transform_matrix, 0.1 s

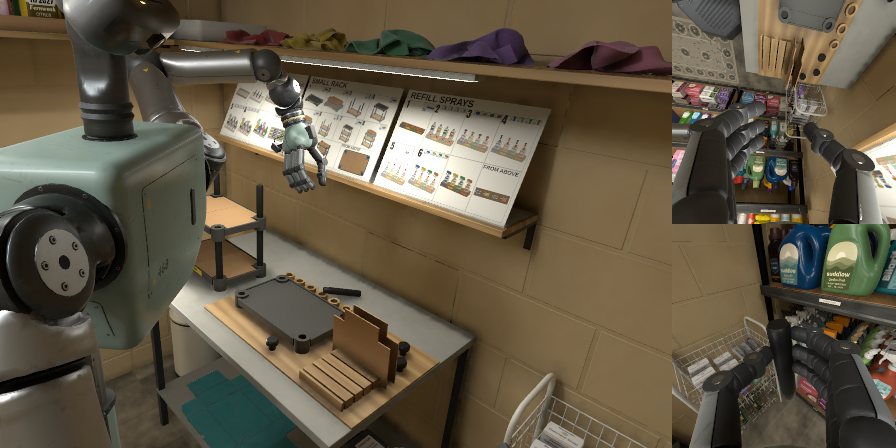R 706 -135 1034, 98 4 -18, 4 -100 0, 18, tips 0 -20 144, 23 15 146, 0 15 146, -23 15 146. L 283 494 1295, 37 -26 -89, 59 81 1, 44, tips 0 32 145, 23 -30 147, 0 -30 147, -23 -30 147. Base. Camera 380 -593 1619, -3 93 -37, 100 5 6
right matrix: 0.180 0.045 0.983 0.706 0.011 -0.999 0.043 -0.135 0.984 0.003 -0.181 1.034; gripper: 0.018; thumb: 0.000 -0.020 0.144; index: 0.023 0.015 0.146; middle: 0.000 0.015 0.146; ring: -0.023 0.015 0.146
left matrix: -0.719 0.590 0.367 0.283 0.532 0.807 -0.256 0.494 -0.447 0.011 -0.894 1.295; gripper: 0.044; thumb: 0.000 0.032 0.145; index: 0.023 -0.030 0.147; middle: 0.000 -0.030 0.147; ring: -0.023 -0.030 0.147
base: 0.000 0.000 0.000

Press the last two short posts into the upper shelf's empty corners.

right matrix: 0.180 0.045 0.983 0.706 0.013 -0.999 0.043 -0.135 0.984 0.005 -0.180 1.034; gripper: 0.003; thumb: 0.000 0.008 0.130; index: 0.023 -0.001 0.139; middle: 0.000 0.000 0.140; ring: -0.023 0.000 0.140
left matrix: -0.719 0.591 0.366 0.284 0.533 0.807 -0.255 0.494 -0.446 0.011 -0.895 1.295; middle: 0.000 -0.031 0.147
